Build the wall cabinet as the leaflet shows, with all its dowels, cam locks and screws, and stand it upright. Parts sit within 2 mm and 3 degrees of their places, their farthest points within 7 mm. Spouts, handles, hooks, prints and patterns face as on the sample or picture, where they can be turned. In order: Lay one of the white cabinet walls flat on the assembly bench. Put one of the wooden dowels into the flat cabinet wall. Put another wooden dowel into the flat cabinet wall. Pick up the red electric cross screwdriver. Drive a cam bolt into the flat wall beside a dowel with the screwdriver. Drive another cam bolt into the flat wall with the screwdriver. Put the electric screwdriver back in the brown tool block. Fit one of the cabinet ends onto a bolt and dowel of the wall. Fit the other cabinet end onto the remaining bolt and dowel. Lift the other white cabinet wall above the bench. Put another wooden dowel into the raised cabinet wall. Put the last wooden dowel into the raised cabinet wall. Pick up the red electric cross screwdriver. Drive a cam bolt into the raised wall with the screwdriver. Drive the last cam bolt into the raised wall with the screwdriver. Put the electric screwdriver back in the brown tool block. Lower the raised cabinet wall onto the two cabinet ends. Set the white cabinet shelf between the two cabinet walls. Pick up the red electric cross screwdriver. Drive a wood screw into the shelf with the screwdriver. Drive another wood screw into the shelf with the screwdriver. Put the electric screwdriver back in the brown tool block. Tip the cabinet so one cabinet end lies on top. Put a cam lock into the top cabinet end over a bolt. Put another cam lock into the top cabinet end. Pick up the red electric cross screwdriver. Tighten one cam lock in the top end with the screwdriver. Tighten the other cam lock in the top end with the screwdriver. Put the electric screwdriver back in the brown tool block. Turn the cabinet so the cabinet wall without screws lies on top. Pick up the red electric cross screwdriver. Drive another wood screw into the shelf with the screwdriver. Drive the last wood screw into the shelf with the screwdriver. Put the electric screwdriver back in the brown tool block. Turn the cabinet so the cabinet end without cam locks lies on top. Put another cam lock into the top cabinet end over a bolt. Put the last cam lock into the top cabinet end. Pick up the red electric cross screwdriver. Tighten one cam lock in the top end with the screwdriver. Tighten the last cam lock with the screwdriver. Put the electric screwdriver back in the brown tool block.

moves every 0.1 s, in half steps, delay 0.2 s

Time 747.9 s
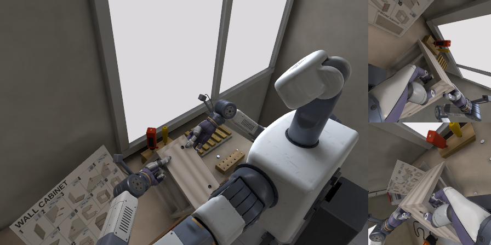C539 R510675424450508414456583533010t515535624i522560625m505560626r487559622l473556609e614699456 L492675406573495568534416458010t515463623i524438625m507439625r490457556l478458551e469643281

R440518563478500480500 L440516563481500480500
R437522565476500478500 L439522564479500478500
R443526560476502478500 L443524560478500480500
R448528556476502478500 L448526556478500480500
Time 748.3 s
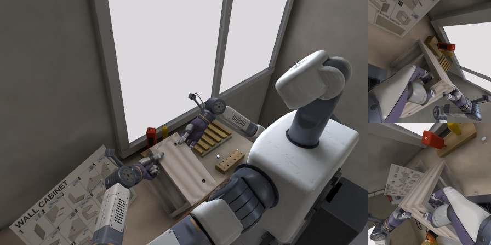C539 R501679433451503413465591523010t515535624i523560625m505560626r487559622l473557609e608697458 L484678415573495568525409467010t515463624i524438625m507438625r490457556l478458551e466653289

R450532555479502478500 L451530554479500478500
R448536554479502478500 L448536554479500478500
R451540551479502478500 L451538551481500480500t504471486
R457538546479502481500 L458538543482500481500
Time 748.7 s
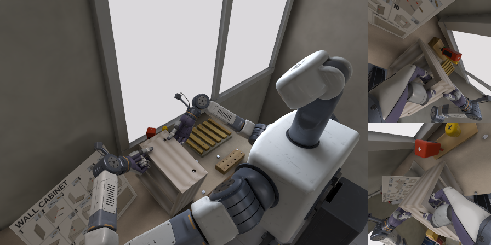C539 R491685445451497413478597509010t515535624i523560625m505560626r487559622l473557609e596692461 L473684427572495569511402481010t515463623i524438625m508438625r490457556l478458551e463663306

R470530533484502484500 L470530533486498486500
R481520521489502491500 L481520521489498491500
R486514514494502492500 L486514514492500494500
R487514513494500492500 L489512512495500494500
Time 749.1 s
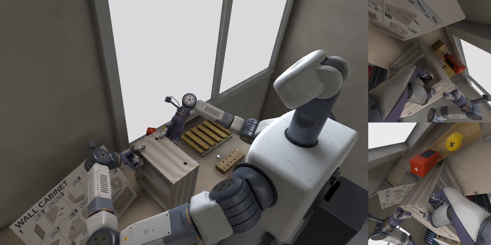C539 R482693453450493414490599497010t516535624i523560625m505560626r487559622l473557609e586687462 L464692435572495570500400493010t516463624i524439625m508439625r490457556l478458551e461667321

R492508509495500494500 L492508509496500495500
hold
R500498500
hold
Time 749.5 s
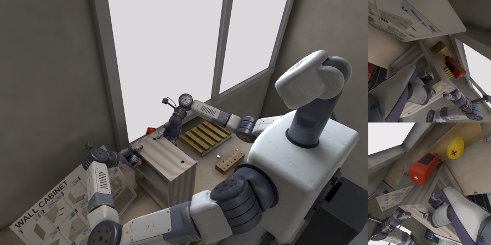C539 R480695455450491414494600494010t516534624i523559625m505559626r487559622l473557609e581684462 L462694438572495570496400497010t516464624i524439625m508439625r490457556l478458551e461668326

hold
R502500499t501518494i498491497m500495498r500497499l500499500 L503502497
Rt500501500i500499500m500499500r500500501l500500501 L503504497
R500500500t500498500i500502500m500502500r500502500l500502500 L503508497
R500500500t500497500i501504500m500504500r500504500l499505500 L503510497e499498498
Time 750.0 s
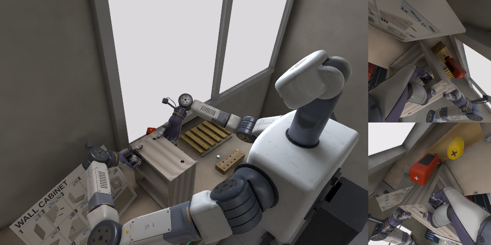C539 R480695456450492414494600494010t516534624i523559625m505560626r487559622l473557609e581684462 L462695438571495570496400497010t516464624i524439625m508439625r490457556l478458551e461668327

Rt500490499i500511499m500510499r500509500l498514500 L503512497
R504500505t500483499i499518499m500517499r500514500l499519500 L502514499t504467484i497515493m498517491
R516502526t500487500i498512500m499512500
R528506549t500494500r500509499l501509499
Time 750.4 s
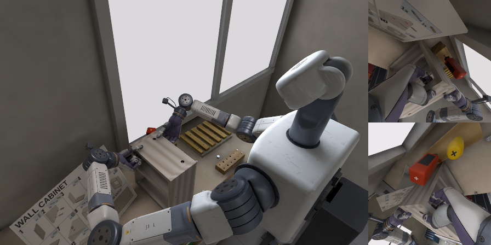C539 R480695456450491414494600494020t515529625i524565625m505564626r487564622l473563609e581683462 L462695438571495570496400496010t516466624i524441625m507441625r490457556l478458551e461668327

R530506558m499501500l500503500
R525506549r500502500
R515504527
R506502510 Li498513495
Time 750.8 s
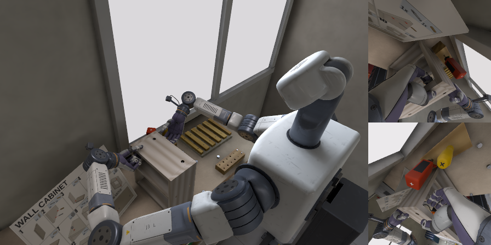C539 R484696463449491414494600494045t515517624i522577625m504576626r487576621l473579609e583682465 L462695438571494570496400496010t516467624i523442624m509442624r490457556l478458551e461668327

hold
Ri499500500
hold
Rt499499500i499501500m500499500
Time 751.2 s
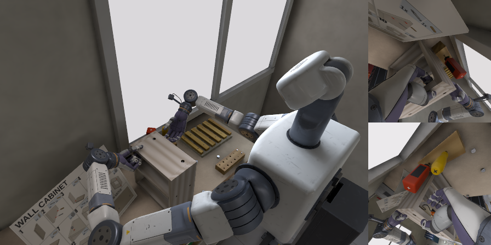C539 R486696466450491414494600494044t515517624i522577625m504577625r487577622l472579609e584681466 L462695438571494570496400496010t516467624i524442624m509442624r490457556l478458551e461668327

Rt500493501i499508502m500491497r500494498l500499500
Rt499483501i497519501m501475480r501478487l503484497
Rt500476500i495524499m502469459r502467467l506466483
Rt500478498i495519497m501480460r503471454l506463461
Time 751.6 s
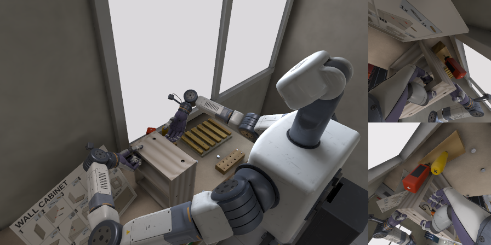C539 R486696466450491414494600494048t515513625i520582627m504571623r487573620l473578609e584681466 L462695438571494570496400496010t516467624i524442624m509442624r490457556l478458551e461668327

Ri497510497m501492475r501488462l503478457 Li497512495m496517491
Rm501499489r501497479l501494472
Rm501499494
Rm500500496r500500498
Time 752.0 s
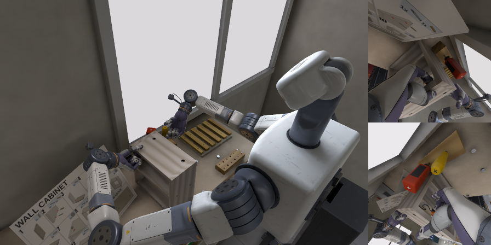C539 R486696466450491414494600494069t515489623i515604624m506544580r490540571l479538567e584681466 L462695438571494570496400496010t516467624i524442624m510442624r490457556l478458551e461668327

Rr500500498l501500498
R505510503507498496500t500515501i500488500l500501497 L500512497
R519524507521498491500t500516501i500488501
R530534511533496486500t500513498i500489498 L500514497
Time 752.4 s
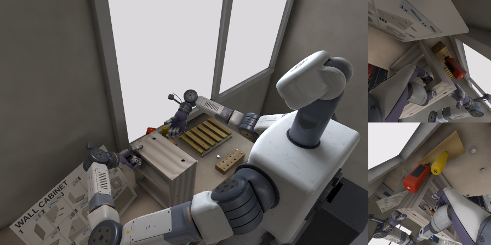C539 R486696466450492414494600494069t515489623i515602625m506543575r490540567l479538562e584681466 L462695438571494570496400496010t516467624i524442624m510442624r490457556l478458551e461668327

R536540509538496484500t500509493i500490487 L500516497
R536540509538496484500t501511485i501488482
R535542510537496482500t501510485i501490485 L500518497
R532542510537496482500t501511489i501490494
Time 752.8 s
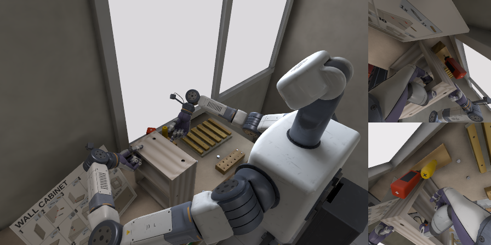C539 R493704468452515414503599516040t515508620i515583618m506543575r490540566l479539560e588682468 L462696438571494570496400495010t516468624i524442624m510443624r490457556l478458551e461668327

R533542509537494482500t501511495i501490499
R533542509538494484500t501509498i501495500 Lt504464483i498510496
R533540509537496482500t501508500i501495500
R532542507537496482500t499498500i500498499m500500499
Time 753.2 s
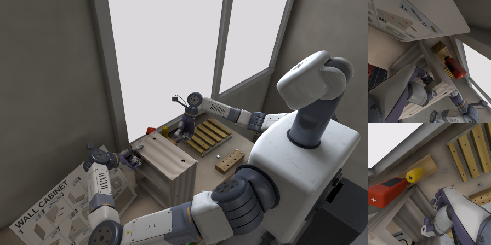C539 R500713470458542419513591540019t517522607i517570608m506543575r490540566l479539560e594682471 L462696438571494570496400495010t516468624i524443624m510443624r490457556l478458551e461668327

R534542506537496482500t499503498i501491496m500500497r500501498l500500498
R534542506538496484500t500500499i500498500m500501500r500501500l501500500
R532542507537496485500t501502500m500500501
R531544506536496483500t501501500i500499501r500500501
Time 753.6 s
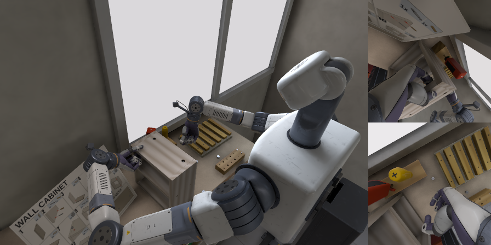C539 R507722471466566432522575562013t516526606i518564606m506543573r490540565l478539559e599682472 L462696438571494570496400495010t516468624i524443624m510443624r490457556l478458551e461668327

R532544507537496482500t501509497i502491496m500500498r500500498l500500498
R532544504537496482500t500502500i500498499m500501500r500499500l500500499
R532544504537496482500t500499501i499503501m500500501l500500501e507500502
R532544504537496482500r500500501l500500501
